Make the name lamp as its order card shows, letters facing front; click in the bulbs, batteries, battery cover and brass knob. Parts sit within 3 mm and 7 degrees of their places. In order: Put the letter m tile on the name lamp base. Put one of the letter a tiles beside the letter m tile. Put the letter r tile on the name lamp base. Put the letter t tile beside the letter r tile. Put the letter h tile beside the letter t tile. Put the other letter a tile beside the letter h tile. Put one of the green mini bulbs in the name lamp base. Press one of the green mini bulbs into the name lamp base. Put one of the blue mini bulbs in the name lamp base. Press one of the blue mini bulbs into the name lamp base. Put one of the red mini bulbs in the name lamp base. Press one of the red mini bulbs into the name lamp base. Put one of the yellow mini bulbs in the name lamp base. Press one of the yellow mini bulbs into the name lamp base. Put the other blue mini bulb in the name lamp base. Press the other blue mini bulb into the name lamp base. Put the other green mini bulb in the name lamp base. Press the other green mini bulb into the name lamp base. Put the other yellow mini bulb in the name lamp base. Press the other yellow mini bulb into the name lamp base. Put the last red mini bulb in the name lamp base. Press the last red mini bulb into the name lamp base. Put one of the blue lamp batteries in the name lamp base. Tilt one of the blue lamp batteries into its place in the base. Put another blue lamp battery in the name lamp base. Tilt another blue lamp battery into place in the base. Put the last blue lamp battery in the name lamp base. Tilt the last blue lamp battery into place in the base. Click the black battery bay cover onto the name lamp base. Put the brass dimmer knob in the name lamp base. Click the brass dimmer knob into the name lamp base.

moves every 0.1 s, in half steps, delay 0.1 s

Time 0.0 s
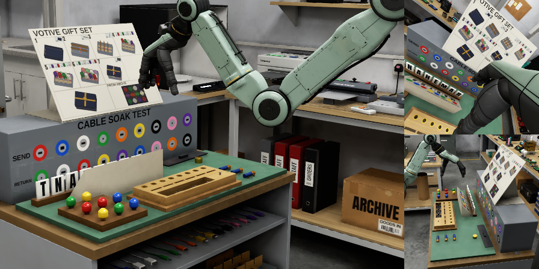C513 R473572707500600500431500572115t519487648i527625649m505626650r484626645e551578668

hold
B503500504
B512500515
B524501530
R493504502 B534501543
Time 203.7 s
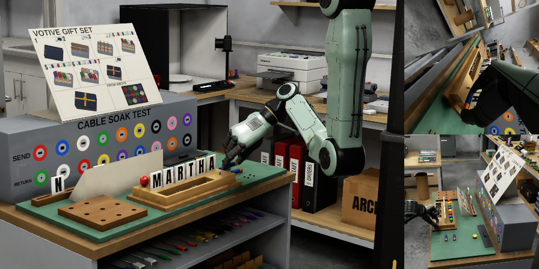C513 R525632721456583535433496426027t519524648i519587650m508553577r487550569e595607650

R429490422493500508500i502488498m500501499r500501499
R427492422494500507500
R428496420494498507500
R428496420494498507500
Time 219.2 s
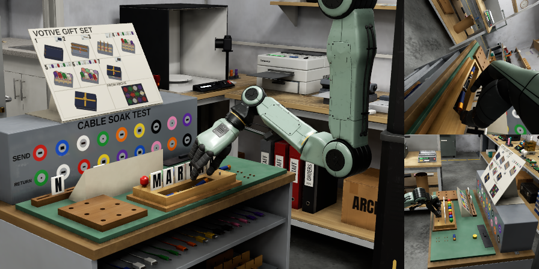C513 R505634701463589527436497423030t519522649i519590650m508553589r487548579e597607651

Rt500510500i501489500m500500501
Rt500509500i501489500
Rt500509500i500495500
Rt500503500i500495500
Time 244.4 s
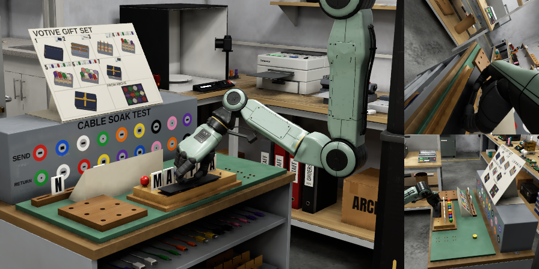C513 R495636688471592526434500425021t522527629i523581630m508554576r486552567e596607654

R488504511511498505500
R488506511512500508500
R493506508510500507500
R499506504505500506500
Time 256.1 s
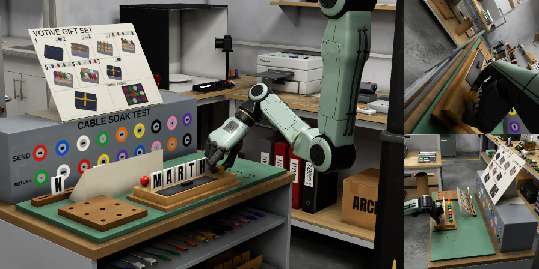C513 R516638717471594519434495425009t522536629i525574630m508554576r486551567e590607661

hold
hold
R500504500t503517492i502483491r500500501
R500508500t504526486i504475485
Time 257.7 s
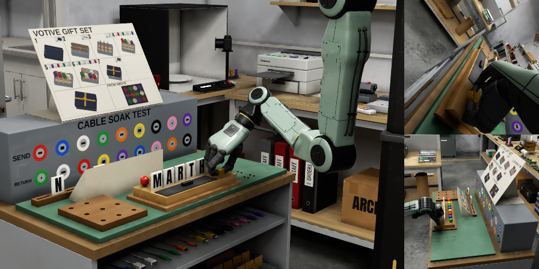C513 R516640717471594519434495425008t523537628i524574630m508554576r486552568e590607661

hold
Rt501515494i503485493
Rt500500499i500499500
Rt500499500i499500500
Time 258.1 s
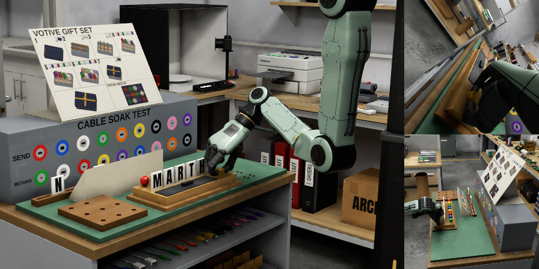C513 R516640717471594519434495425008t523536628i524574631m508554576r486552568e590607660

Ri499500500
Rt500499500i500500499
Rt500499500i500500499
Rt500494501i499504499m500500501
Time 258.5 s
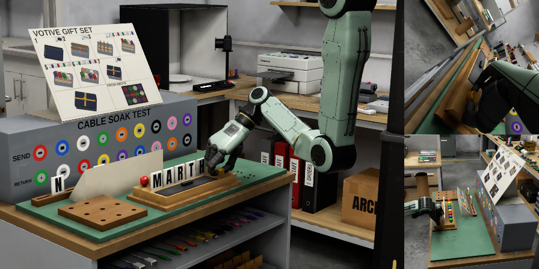C513 R516640717471594519434495425011t523535628i523576631m508554576r486551568e590607660

Rt500490501i499510499m500499506r500498505
Rt500490500i499511499m500500507r500499506
Ri499506500m500500507r500499506
Rt500496500m500500507r500499506
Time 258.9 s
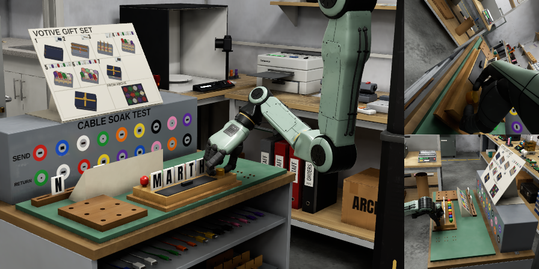C513 R516640717471594519434495425026t522524629i522587630m508553582r486550573e590607660

Rt499500500i500499500m500499506r500498505
Rt500502500i500499500r500499504
Rt500502500
hold
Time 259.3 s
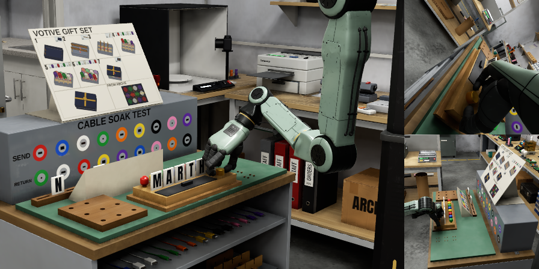C513 R516640717471594519434495425025t522524629i522586630m508552589r486548579e590607660

hold
R500488500
R500468500
R499466502t500501500
R500482500t500502500
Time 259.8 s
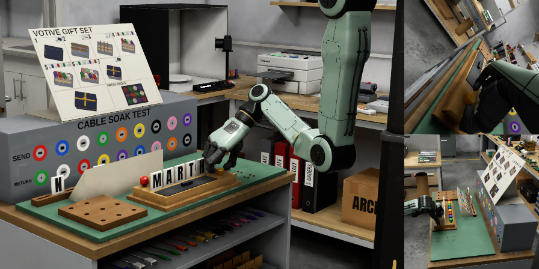C513 R516637717471594519434495425025t522525629i522586630m508552589r486548579e590607661

hold
hold
hold
hold
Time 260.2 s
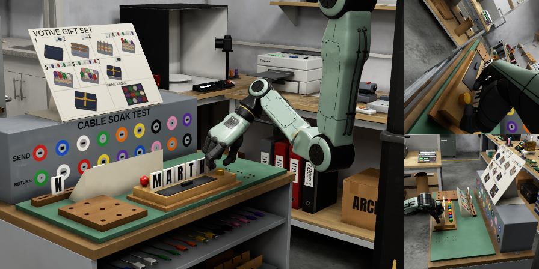C513 R516634717471594519434495425023t522527629i522586630m508552589r486548579e589607662

hold
hold
hold
Rt500501500i500499500
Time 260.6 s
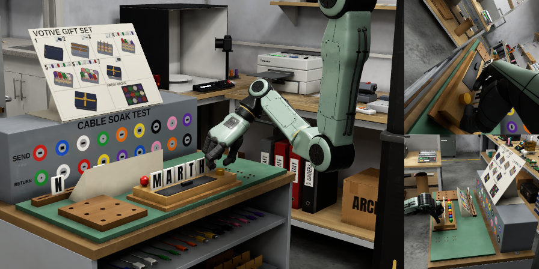C513 R516634717471594519434495425023t522527629i522586630m508552589r486548579e589607662

Rt500504500i500495500
Rt500504500
Rt500504500i500495500
Ri501495500
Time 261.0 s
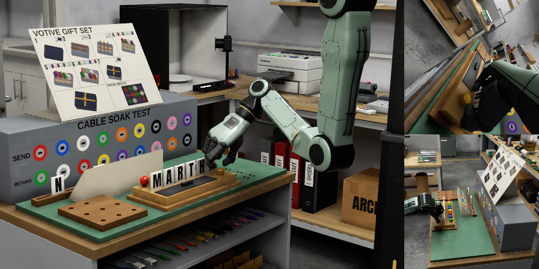C513 R516634717471594519434495425018t522530629i523582630m508552589r486548579e589607662

Rt500502500i501495500
Rt500502500i501495500
Rt500503500i500495500
Rt500503500i500495500
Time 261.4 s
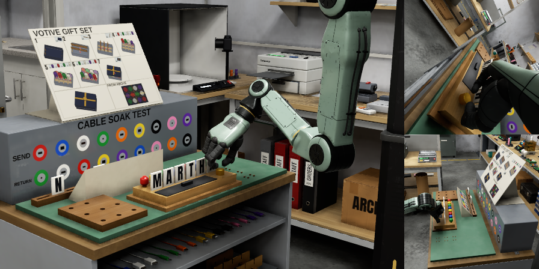C513 R516634717471594519434495425013t522533629i524577630m508552589r486548579e589607662

Rt500504500i500495500
Rt500504500i501495500
Rt500504500i501495500
Rt500503500i501495500
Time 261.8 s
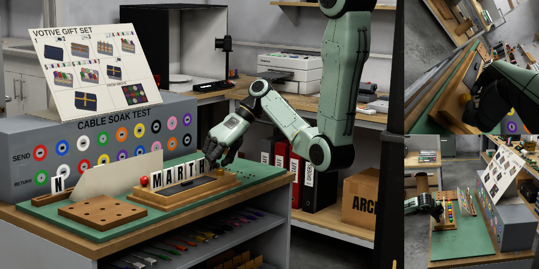C513 R516634717471594519434495425004t522537629i524570630m508552589r486548579e589607662

Rt500503500i500495500
Rt500504500i500496500
Rt500505500i500497500
Rt500505500
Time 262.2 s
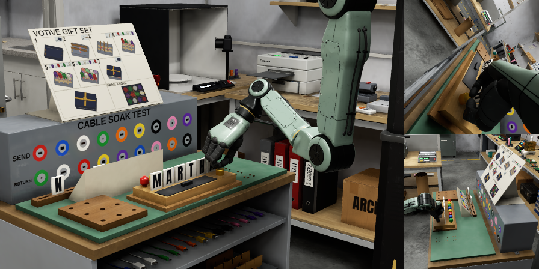C513 R516634717471594519434495425000t522541629i525564631m508552589r486548579e589607662

Rt500505500
Rt500505500
Rt500502500
Rt500502498i500497498m500500499r500500498
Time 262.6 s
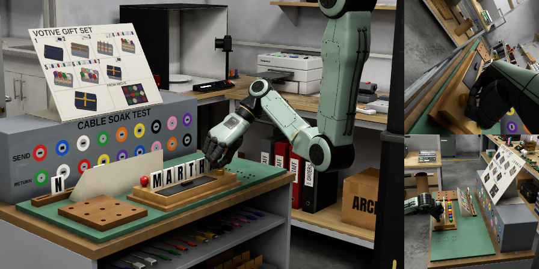C513 R516634717471594519434495425000t522546629i525563631m508552589r486548579e589607662

R500502500m500500497r500500497
R499514502m500500496r500500496
R499528502i500498499m500500496r500500497
R499534502i500498500m500500497r500501497
R499542502t502511496i502490497
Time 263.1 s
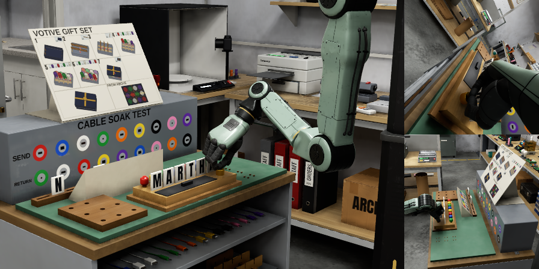C513 R516636718471594519434495425000t522547627i526562628m508552585r486549575e590607662

R499544502t504520489i504482490m500500498r500501498
Rt505527484i505476485m500500497r500501497
R501530502m500500496r500501497
R502514501m500500496r500501497
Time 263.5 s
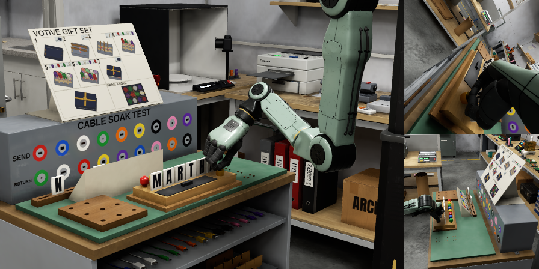C513 R516636717470594519434494425000t522549626i526562627m509552582r486550572e589607662

R502504501t505525484m500500497r500501497
R502498499i505475483m500501497
R502498499r500501498
R502498501t505526482m500501498
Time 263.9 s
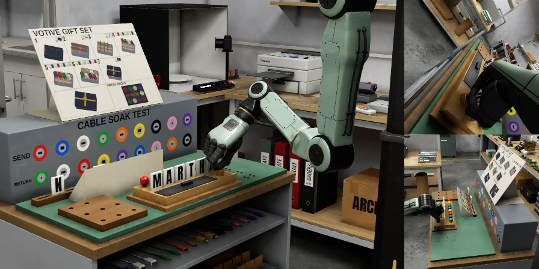C513 R516636717472594519434495425000t522549628i526561629m509553577r486551569e589607662

Rt504523485i504479485m500501500
Rt504521486i504481486r500499501
Rt503517489i503484489m500501498r500501498
Rt503514490i503487491m500501497r500501497
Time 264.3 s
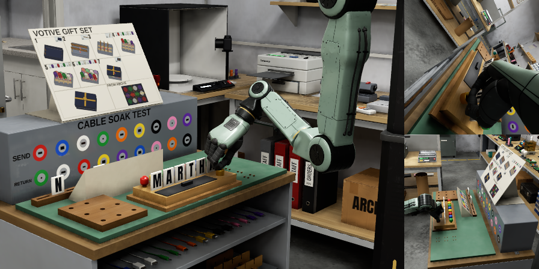C513 R516636718471594519434495425000t522549628i526561630m509554576r486552568e590607662

Rt502511492i502490493m500501497
Rt502509493i503493494m500501497r500501497
Rt501506495i502495496m500501497
R500490500t500500497i499500498m500499501r500500501
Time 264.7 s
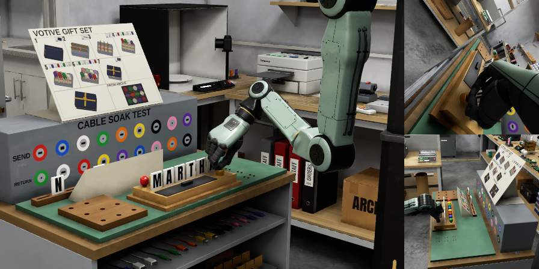C513 R516635717471594519434495425000t522549627i528561629m509556573r486552565e590607662

R500474500500502500500t500487501i495515503m500497508r500497508
R501464498498508501500t500479502i496526503m499498512r500496513
R503458497495514503500t500478504i497525503m499499510r500498509
R505448497493522504500t500486502i497514500m500500507r500499507
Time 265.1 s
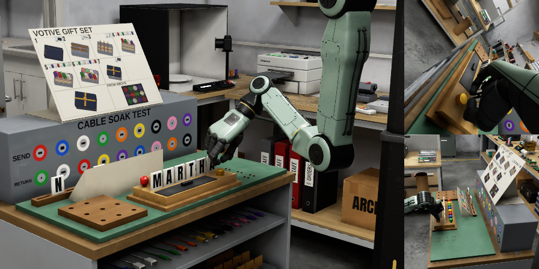C513 R516631717471594519432494427007t522537628i526575630m508553579r487549572e589607662

R506440495492526506500t500495500m500500507r500500504
R506440495492524506500t500500499i498500499
R504446495493522504500i499499500m500500503
R503458497495516503500
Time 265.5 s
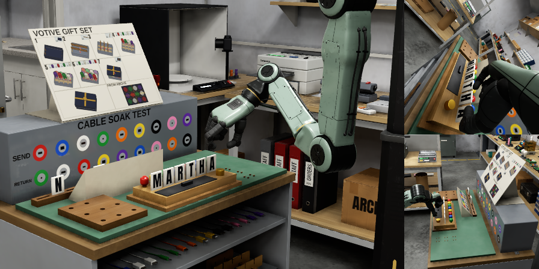C513 R517618716471594519421488440027t522524629i523588630m508553589r487548579e590607661

R502470499498510501500t500501500i500499500
R502482501
Ri500499500
R500500500i500499500
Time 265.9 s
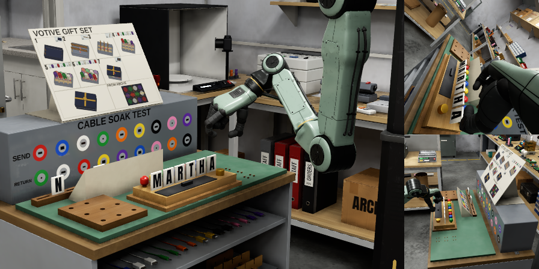C513 R518611716472594519416485448025t522526629i523587630m508553590r487549579e590607661

hold
hold
hold
hold
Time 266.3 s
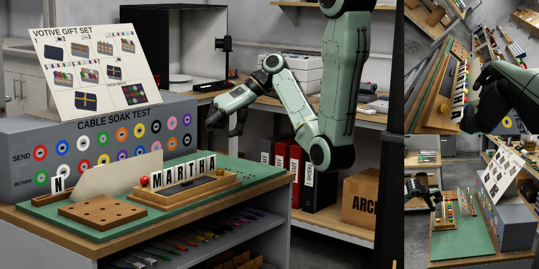C513 R518611716472594519416485448024t522526629i523586630m508553590r487549579e590607661

hold
hold
hold
hold
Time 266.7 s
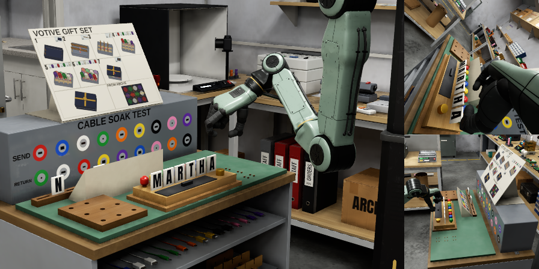C513 R518611716472594519416485448024t522526629i523586630m508553590r487549579e590607661

done
